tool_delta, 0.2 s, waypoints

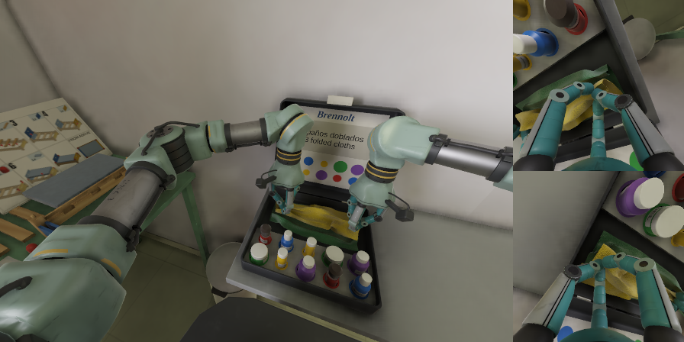R 265 417 329, -4 99 -10, -94 0 33, 6, tips 0 3 145, 12 8 140, -12 10 149. L 74 417 398, -3 99 -10, -94 0 34, 8, tips 0 -4 144, 13 -9 147, -14 -9 141. Base. Head 20 36. Camera 477, 0 59 81, 100 0 0

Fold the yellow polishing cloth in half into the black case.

R511498507500506500510t500514491i500500500m527482481 L511498507500505500502t500487492i477515485m504502498 B500501500 E498500
